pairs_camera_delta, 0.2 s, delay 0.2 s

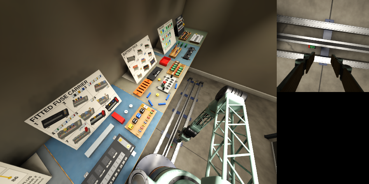R 521 592 1180, 0 60 80, 56 -66 50, 64. Base. Camera 1513, 0 -60 -80

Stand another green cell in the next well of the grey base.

position x=-19 y=+42 z=+9 rotation rx=+0.0 ry=+0.1 rz=+0.0 | base forward=+0 left=+0 turn_left=+0.0
